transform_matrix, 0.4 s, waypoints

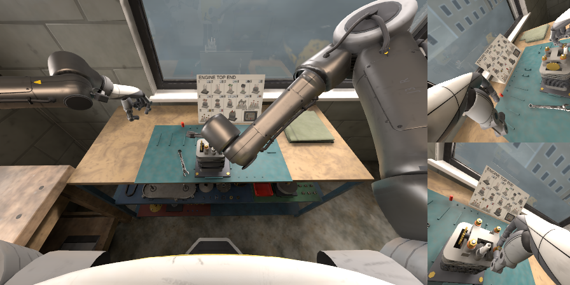R 494 -29 209, 3 1 -100, 95 -31 3, 0, tips 18 38 122, 19 63 123, 7 47 71, -11 45 62. L 581 288 296, 0 0 -100, -81 58 0, 13, tips 16 -30 123, 18 -72 124, 7 -47 80, -11 -44 71. Base. Head 0 50. Camera 132 2 667, 64 0 -77, 0 -100 0
right matrix: 0.307 0.951 0.034 0.494 0.952 -0.307 0.007 -0.029 0.018 0.030 -0.999 0.209; gripper: 0.000; thumb: 0.018 0.038 0.122; index: 0.019 0.063 0.123; middle: 0.007 0.047 0.071; ring: -0.011 0.045 0.062
left matrix: -0.581 -0.814 -0.004 0.581 -0.814 0.581 -0.001 0.288 0.003 0.003 -1.000 0.296; gripper: 0.013; thumb: 0.016 -0.030 0.123; index: 0.018 -0.072 0.124; middle: 0.007 -0.047 0.080; ring: -0.011 -0.044 0.071
base: 0.000 0.000 0.000
head: -0.002 0.873

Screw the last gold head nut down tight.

right matrix: 0.193 0.981 0.032 0.494 0.981 -0.193 -0.003 -0.029 0.004 0.032 -0.999 0.209; gripper: 0.001; thumb: 0.018 0.037 0.122; index: 0.019 0.063 0.122
left matrix: -0.581 -0.814 -0.004 0.581 -0.814 0.581 -0.001 0.287 0.003 0.003 -1.000 0.297
